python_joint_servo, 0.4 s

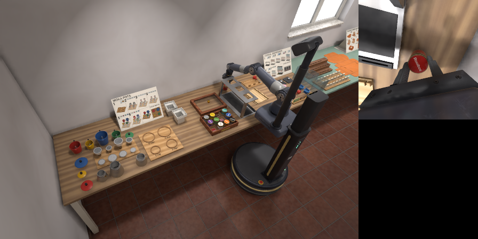R joints -2 88 22 6 73 60, 718 44 58, -5 10 -99, 87 49 0, 49. Torso joints 589. Base. Camera -749 1422 1510, 61 -34 -72, -47 -88 1
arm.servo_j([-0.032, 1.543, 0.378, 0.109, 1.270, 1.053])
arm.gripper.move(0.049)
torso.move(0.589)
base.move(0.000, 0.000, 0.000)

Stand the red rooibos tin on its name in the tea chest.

arm.servo_j([-0.031, 1.497, 0.413, 0.108, 1.283, 1.055])
arm.gripper.move(0.039)
